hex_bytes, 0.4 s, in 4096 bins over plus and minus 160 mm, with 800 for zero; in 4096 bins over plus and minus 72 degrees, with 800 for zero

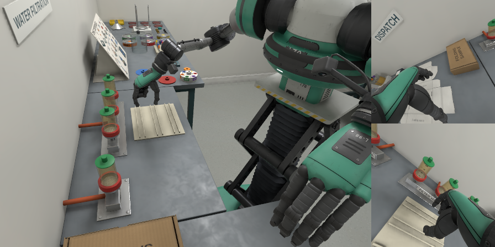R -135 470 757, 0 100 0, -97 0 -25, 36, tips 15 12 125, 15 81 126, 7 44 74, -10 40 66, -21 39 59. L 190 298 207, 0 100 -1, 82 1 57, 96, tips 15 12 123, 21 -106 124, 4 -106 125, -13 -107 122, -28 -104 102. Camera 585, 2 60 80, 100 -3 0

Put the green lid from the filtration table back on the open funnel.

done
